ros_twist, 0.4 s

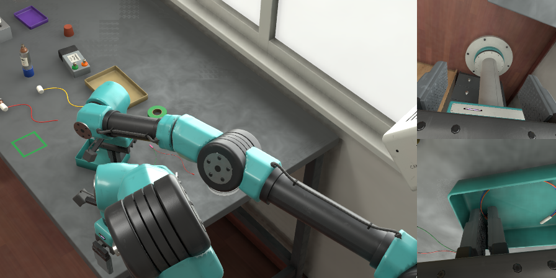R 850 -125 16, -4 -2 -100, 91 41 -4, 8. L 515 126 185, 0 0 -100, 0 -100 0, 94. Camera -176 612 1326, 49 -51 -71, -72 -70 1

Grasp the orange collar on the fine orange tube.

right_twist: {linear: {x: 0.000, y: 0.000, z: 0.000}, angular: {x: 0.00, y: 0.00, z: 0.00}}
right_gripper: {position: 0.004}
left_twist: {linear: {x: 0.000, y: 0.000, z: 0.000}, angular: {x: 0.00, y: 0.00, z: 0.00}}
left_gripper: {position: 0.094}
